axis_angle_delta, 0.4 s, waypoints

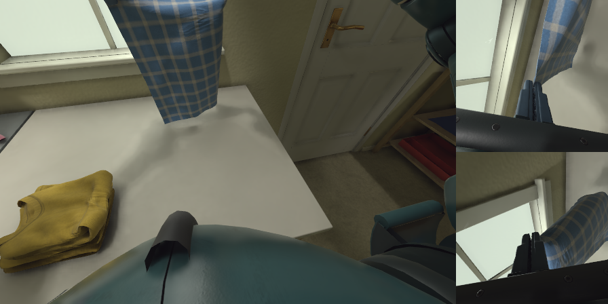R 631 -151 1175, 82 18 -54, -54 -5 -84, 2. L 632 106 1172, 55 -13 -82, -83 -3 -55, 2. Base. Head -14 49. Camera 106 -19 1228, 64 -16 -75, -24 -97 0

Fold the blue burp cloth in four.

right position: -5.2 0.1 -4.3; rotation: -0.72 0.52 0.45 0.5; gripper: 0.0
left position: -5.3 0.1 -4.2; rotation: -0.40 0.92 0.01 1.2; gripper: 0.0
base: 0.0 0.0 0.0
head: -0.1 0.0
